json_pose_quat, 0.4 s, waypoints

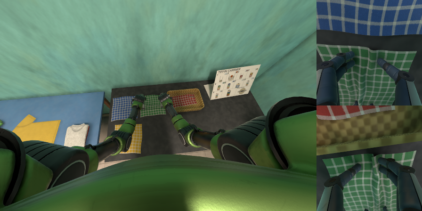R 561 -100 18, 0 0 -100, -100 4 0, 39, tips 0 -27 146, 12 28 147, -12 29 147. L 571 94 17, 0 0 -100, 100 -4 0, 51, tips 0 27 146, 12 -42 147, -12 -41 147. Base. Camera 94 -6 962, 43 -5 -90, -11 -99 0
{"right": {"position": [0.561, -0.100, 0.018], "rotation": [0.001, 0.692, -0.722, 0.000], "gripper": 0.039, "thumb": [0.000, -0.027, 0.146], "index": [0.012, 0.028, 0.147], "middle": [-0.012, 0.029, 0.147]}, "left": {"position": [0.571, 0.094, 0.017], "rotation": [0.001, 0.723, 0.691, 0.001], "gripper": 0.051, "thumb": [0.000, 0.027, 0.146], "index": [0.012, -0.042, 0.147], "middle": [-0.012, -0.041, 0.147]}, "base": [0.000, 0.000, 0.000]}

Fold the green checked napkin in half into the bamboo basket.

{"right": {"position": [0.559, -0.101, 0.014], "rotation": [0.002, 0.691, -0.723, 0.000], "gripper": 0.014, "thumb": [0.000, -0.012, 0.142], "index": [0.012, 0.016, 0.145], "middle": [-0.012, 0.016, 0.144]}, "left": {"position": [0.568, 0.095, 0.014], "gripper": 0.025, "thumb": [0.000, 0.016, 0.142], "index": [0.012, -0.026, 0.145], "middle": [-0.012, -0.025, 0.145]}}
